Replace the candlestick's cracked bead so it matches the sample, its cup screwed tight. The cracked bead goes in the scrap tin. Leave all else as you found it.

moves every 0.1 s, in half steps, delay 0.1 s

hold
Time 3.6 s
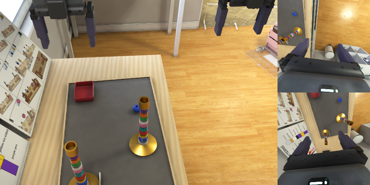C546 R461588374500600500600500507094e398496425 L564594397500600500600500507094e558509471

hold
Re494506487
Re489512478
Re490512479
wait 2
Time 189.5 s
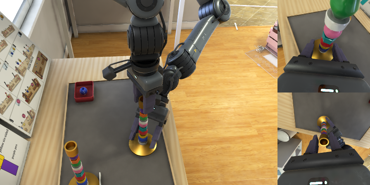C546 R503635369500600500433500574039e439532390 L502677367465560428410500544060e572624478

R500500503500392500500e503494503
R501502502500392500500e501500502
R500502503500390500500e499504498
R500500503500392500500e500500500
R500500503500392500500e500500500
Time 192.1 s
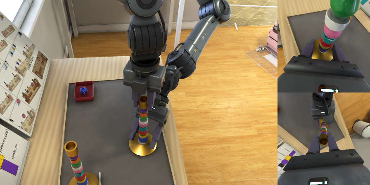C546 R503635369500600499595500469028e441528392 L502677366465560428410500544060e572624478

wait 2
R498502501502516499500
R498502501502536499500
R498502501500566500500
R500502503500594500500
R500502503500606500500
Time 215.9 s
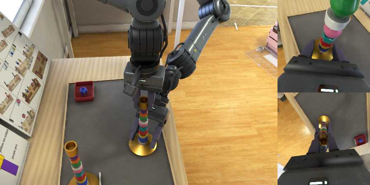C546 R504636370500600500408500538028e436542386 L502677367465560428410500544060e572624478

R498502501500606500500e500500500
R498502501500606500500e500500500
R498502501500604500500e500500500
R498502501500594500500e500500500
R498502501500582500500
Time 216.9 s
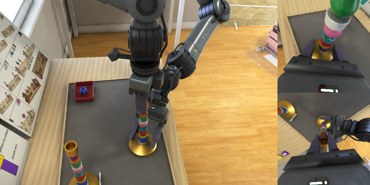C546 R504636369500600500541500591028e435543386 L502677367465560428410500544060e572624478

R500502503500536500500e505490503
R500502503500526500500
R498502504500520500500
R500500503500512500500
hold
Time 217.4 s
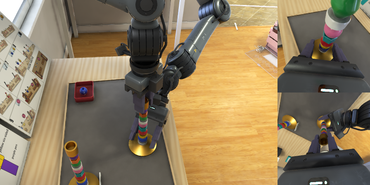C546 R503636369500600500563500577028e435542386 L502677366464560428410499544060e572624478

hold
R501500504500502500518
hold
hold
hold
hold
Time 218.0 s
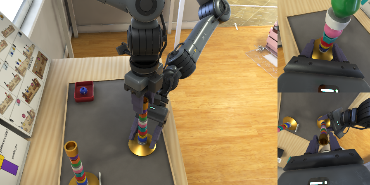C546 R503636370500600500564500577046e435542386 L502677367464560428410499544060e572624478

hold
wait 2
R498492501 L505506509
R498478501500500500507 L506492513
R501456502e499466508 L511476522
R502438499501500502513e501444517 L518458534
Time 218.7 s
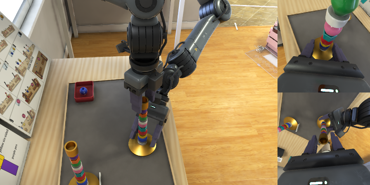C546 R503632370500600500564500577046e435539387 L503676369465561429410500544060e574623480

R502428499e500446518 L528450555
R500432503500500500509e498450520 L534446568
R500452503e497460515 L533446571
R500470500 L529450562
R500486500 L522462545
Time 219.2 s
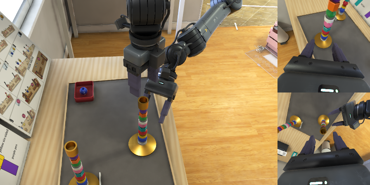C546 R503616370500600500564500577060e434527391 L511662385466561429410500544060e588617493

L512476527500500500500
L505490512
hold
hold
L500500500
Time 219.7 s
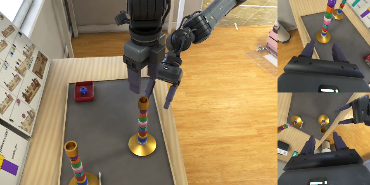C546 R503615370500600500564500577060e434527391 L513657390466561429410500544060e591615496

hold
hold
hold
hold
R500500497
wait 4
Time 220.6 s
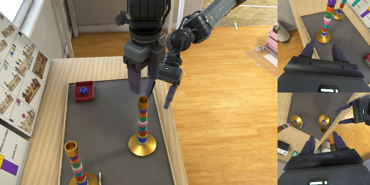C546 R503615369500600500564500577060e434527391 L513657390466561429410500544060e591615496

hold
hold
hold
hold
hold
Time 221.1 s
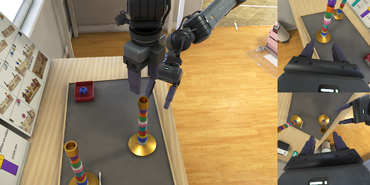C546 R503615370500600500564500577060e434527391 L513657390466561429410500544060e591615496

done
